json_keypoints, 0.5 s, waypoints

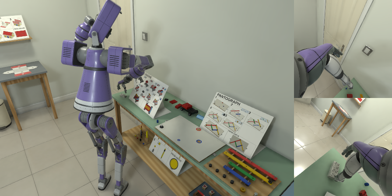R 445 85 62, 13 6 -99, 30 95 10, 78, tips 15 0 125, 24 93 126, 6 93 125, -10 40 66. L 531 227 581, 41 -64 -65, -81 -58 6, 96, tips 15 12 123, 21 -106 124, 4 -106 125, -13 -107 122. Base. Camera -1116 -877 981, 80 36 -48, 40 -91 -1
{"right": {"points": [429.0, 78.0, 180.8, 430.5, 38.4, 57.4, 459.6, 131.5, 66.7], "thumb": [15.0, 0.3, 124.6], "index": [24.0, 93.4, 125.9], "middle": [6.3, 93.2, 125.4], "ring": [-10.0, 40.4, 65.9]}, "left": {"points": [481.0, 303.0, 659.4, 483.6, 192.7, 584.7, 577.5, 260.5, 578.0], "thumb": [15.0, 12.0, 123.1], "index": [21.1, -105.6, 124.2], "middle": [4.0, -106.2, 125.3], "ring": [-12.6, -106.9, 121.5]}, "base": [0.0, 0.0, 0.000]}

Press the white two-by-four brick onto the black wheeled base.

{"right": {"points": [423.4, 89.3, 158.1, 434.7, 35.7, 40.7, 460.2, 130.0, 40.7], "thumb": [15.1, 1.2, 124.5], "index": [23.9, 93.6, 125.9], "middle": [6.3, 93.3, 125.4], "ring": [-10.0, 40.4, 66.0]}, "left": {"points": [481.0, 302.7, 659.2, 483.6, 192.3, 584.5, 577.5, 260.0, 577.8]}, "base": [0.1, -0.1, 0.000]}
